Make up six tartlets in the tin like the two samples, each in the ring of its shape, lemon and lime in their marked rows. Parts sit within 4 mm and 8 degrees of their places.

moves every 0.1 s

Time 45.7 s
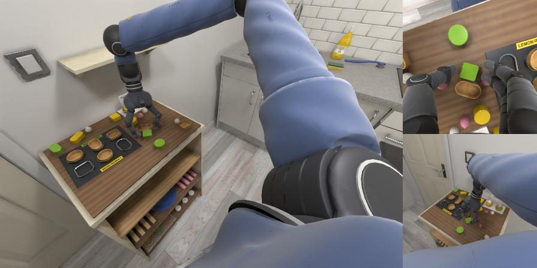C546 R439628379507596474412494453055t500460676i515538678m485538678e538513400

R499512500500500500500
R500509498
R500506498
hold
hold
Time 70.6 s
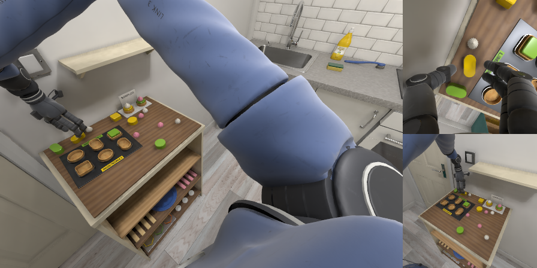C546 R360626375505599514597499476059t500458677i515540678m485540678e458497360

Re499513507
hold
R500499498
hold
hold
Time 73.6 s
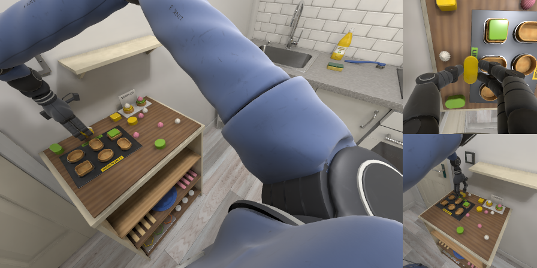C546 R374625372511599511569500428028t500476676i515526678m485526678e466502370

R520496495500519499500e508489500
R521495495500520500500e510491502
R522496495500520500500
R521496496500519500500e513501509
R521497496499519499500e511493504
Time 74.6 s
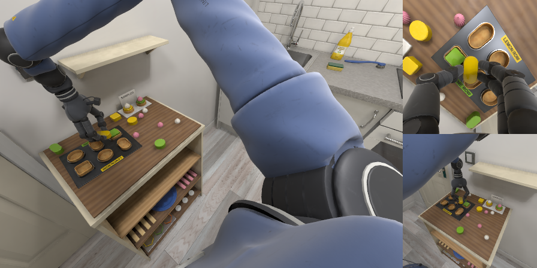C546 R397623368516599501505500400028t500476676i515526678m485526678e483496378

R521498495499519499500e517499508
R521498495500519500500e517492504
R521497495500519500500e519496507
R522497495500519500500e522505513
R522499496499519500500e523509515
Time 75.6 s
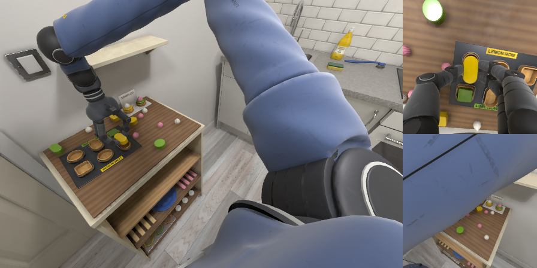C546 R416625365514599490440500420028t500476676i515526678m485526678e505500389

R502504499499511500500
R501502499499506500500
R500501499
hold
hold
R500498498
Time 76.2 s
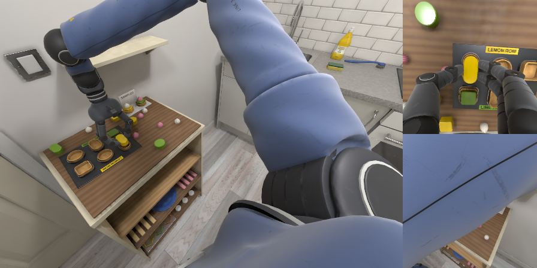C546 R417626365513598488434499425028t500476676i515526678m485526678e507503391

hold
hold
R500501499501501500500
R499504499
R499505499
R500505499
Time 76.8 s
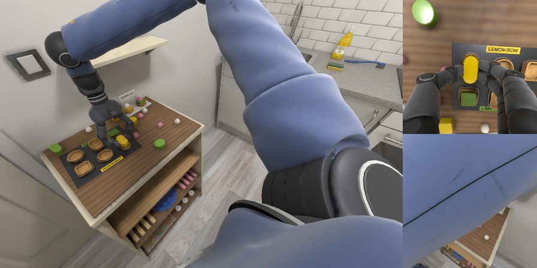C546 R416628365513599488433500426028t500476676i515526678m485526678e507504392

R500503499
R500502499
hold
hold
hold
R500499498t500505499i500495499m500496499
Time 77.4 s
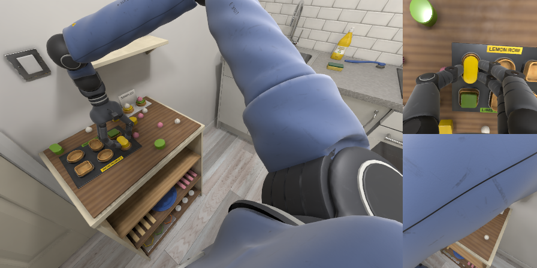C546 R417629365512599488433500426028t500476677i515526678m485526678e506505392

R500500498t500499500i500499500m500499500
Rt500499500i500502500m500502500
R500498499t500498500i500503500m500503500
R500493499t500497500i500504500m500504500
R502488498t500490500i500508500m500508500
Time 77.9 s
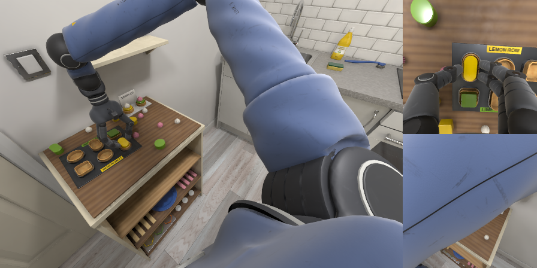C546 R417628365512599488433500426035t500472677i515530678m485530678e507504392

R512483498501500502500t500483500i500515500m500515500e517489500
R526481499503500503500i500511500m500511500e533487503
R542484499504500504500i500507500m500507500e549492507
R553491499503500503500e558498509
R557495499503500503500e562501508
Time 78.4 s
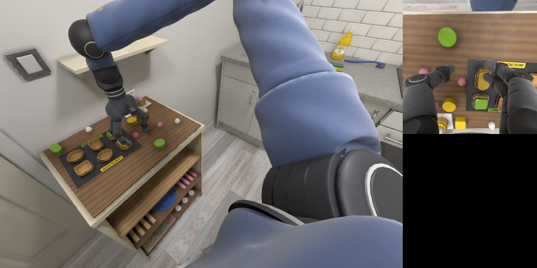C546 R435622365507600494433500426063t500456677i515542678m485542678e526499394

R556497499503500503500e562503506
R550501498503499503500e556506505
R541505498503500503500e546508503
R524507498503500502500e528509503
R510509498502500501500e513509503
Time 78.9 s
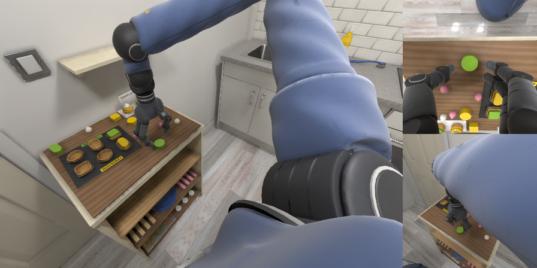C546 R455624365500600499433500425063t500456677i515542678m485542678e551501396

R502506499
R500503499
hold
hold
R500498499
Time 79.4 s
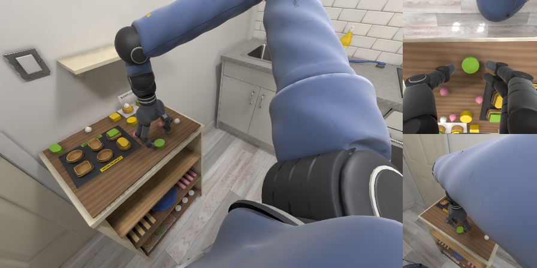C546 R456626365501600500434500425063t500456677i515542678m485542678e552502396

hold
R500499499t500505500i500496500m500496500
R500504499i500495500m500495500
R501510498t500506500i500495500m500495500
R501513498t500506500i500495500m500495500
R500513499t500506500i500495500m500495500
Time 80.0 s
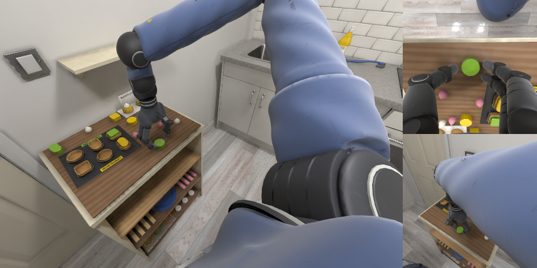C546 R456629365501600499433500425052t500462677i515537678m485537678e551505397

R500510499t500506500i500495500m500495500
R500506498t500506500i500495500m500495500
R500502498t500506500i500495500m500495500
Rt500501500i500495500m500499500
Rt500502499i500499499m500499499
Rt500506498i500497499m500496499
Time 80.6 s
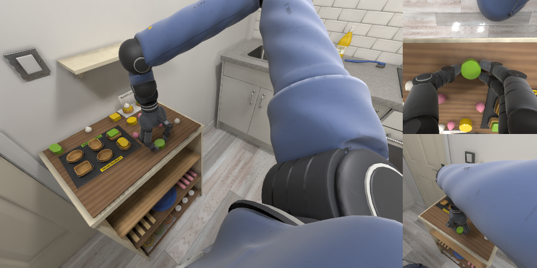C546 R456633365501600500434500425040t500469677i515531678m485532678e550507398

R500498499t500511497i500494498m500492498
R500495499t500511497i500493498
R499489499m500492498
R497484498i500492498m500491498e504491497
R489479496t500510497e495487496
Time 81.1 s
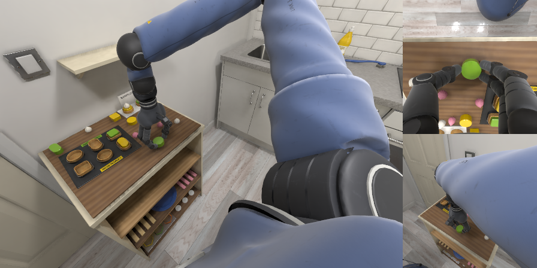C546 R455628365500600500433500425038t500470677i515531678m485532678e551505397

R477477494e483486496
R461483491500500500500e466489496
R450490489e453493496
R445495487t500511497e447497496
R445496487e448497494
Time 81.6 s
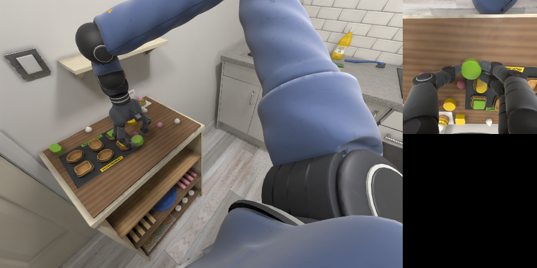C546 R436623361501600499433500425038t500470677i515531678m485532678e531499394

R446496487i500492498m500491498e449499492
R446496487501500501500e450500490
R445497487e450502489
R445497487e451503487
R445497487e453503486
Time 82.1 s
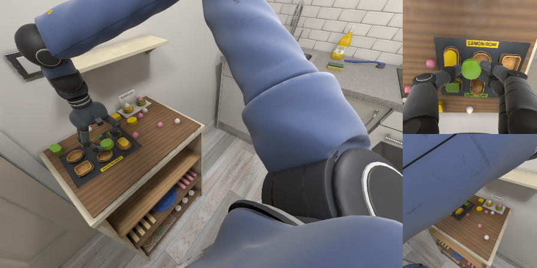C546 R407621355501600500433500425038t500470677i515531678m485532678e503498388

R445498487e453505484
R445499487e453506483
R447500487e455507481
R452502489e460508482
R461504490e467510485
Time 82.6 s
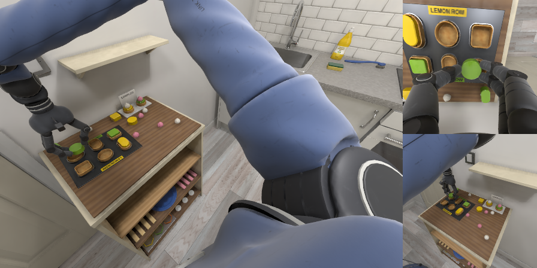C546 R380622349501600500434500425038t500470677i515531678m485532678e478500378

R476506494e480509492
R489508497
R498506499
hold
R500499498500500501500
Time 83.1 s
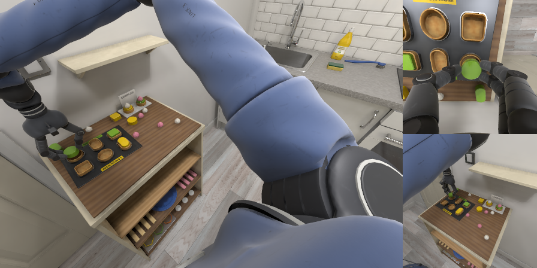C546 R373625348500600500434500425038t500470677i515531678m485532678e472503375

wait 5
R501499499
hold
hold
R500499499
hold
hold
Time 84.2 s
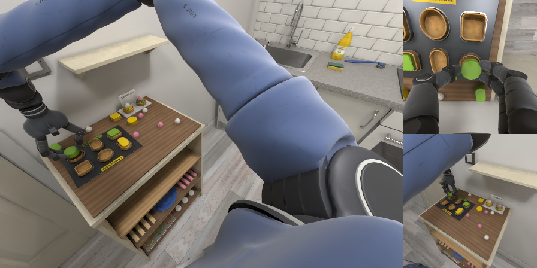C546 R373625348500600500434500425038t500470677i515531678m485532678e473503376

R501502499
R501506500
R501508500
R500508499
R500506498
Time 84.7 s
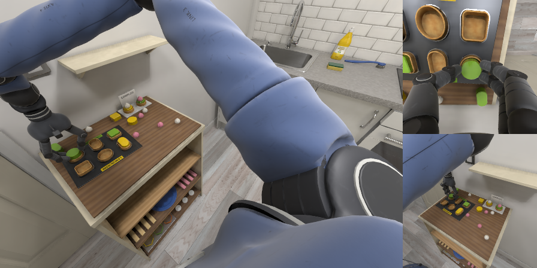C546 R373629348500600500433500425038t500470677i515531678m485532678e473505377

R500503498
hold
R500499499
R500499499
hold
Rt500508498i500494499m500493499
Rt500503500i500498500m500498500
R500500499t500499500i500501500m500501500
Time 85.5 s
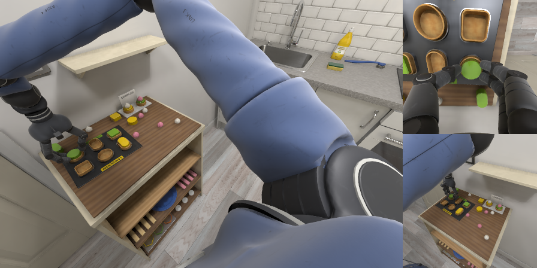C546 R373630348500600500433500425039t500470677i515531678m485532678e472506377

Rt500498500i500502500m500502500
R500499498t500497500i500503500m500503500
R500495498t500496500i500505500m500504500
R499491499501499500500t500493500i500507500m500506500
R494484501501498500500i500504500m500503500
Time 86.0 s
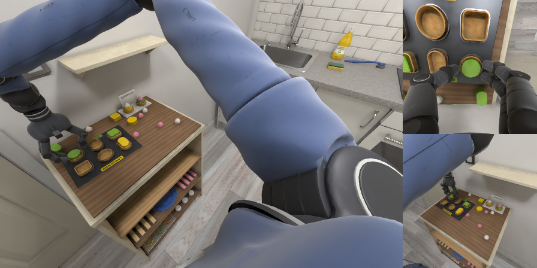C546 R373628348500600500434500425051t500463677i515537678m485538678e473505376

R486480503500496500500m500501500e492489490
R473483508500495500500
R463489511500494500500
R458495513501494499500
R458497513501495500500
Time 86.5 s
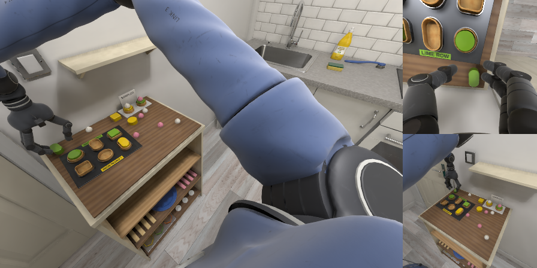C546 R359622353500600500441500419054t500461677i515538678m485538678e463503368

R464501511501495500500
R472504509501495500500e475509481
R484507504501495501500e483507488
R494507500501496501500
R500505500
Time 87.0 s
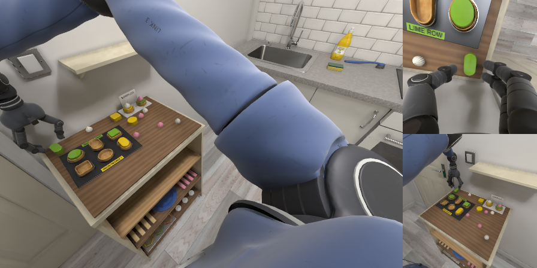C546 R347625358500600500448500414054t500461677i515538678m485538678e453506361

R500502499
hold
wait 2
R500499499
R500500499t500505500i500496500m500495500
R500505499500501500500t500506500i500495500
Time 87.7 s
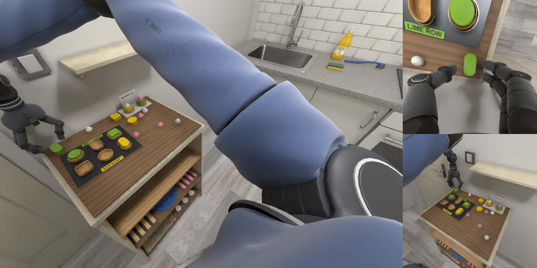C546 R346626358500600500448500414053t500462677i515537678m485537678e453507361

R500510499t500506500i500495500m500495500
R500513499t500506500i500495500m500494500
R500513498t500506500i500495500m500495500
R500510498t500506500i500495500m500495500
R501506499t500506500i500495500m500494500
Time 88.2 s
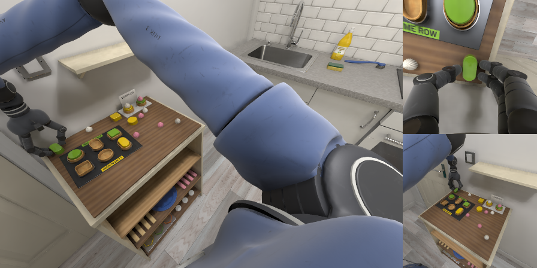C546 R346632358500600500448500415035t500472677i515529678m485529678e452511362

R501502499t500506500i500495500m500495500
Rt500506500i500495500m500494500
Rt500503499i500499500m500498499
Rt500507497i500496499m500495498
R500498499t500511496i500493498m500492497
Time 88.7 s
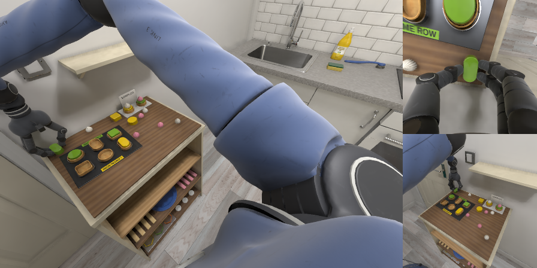C546 R347633358500600500448500415029t500475677i515527678m485526678e452511362

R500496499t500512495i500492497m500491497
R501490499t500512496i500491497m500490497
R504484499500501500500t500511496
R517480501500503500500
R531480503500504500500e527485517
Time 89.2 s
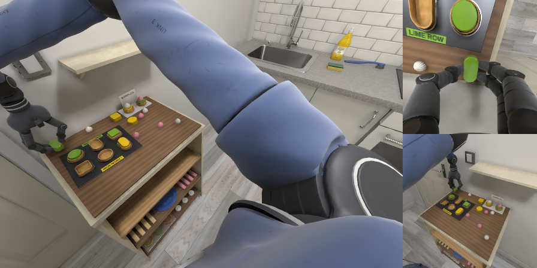C546 R351627358500600500445500416028t500476676i515527678m485526678e455508364

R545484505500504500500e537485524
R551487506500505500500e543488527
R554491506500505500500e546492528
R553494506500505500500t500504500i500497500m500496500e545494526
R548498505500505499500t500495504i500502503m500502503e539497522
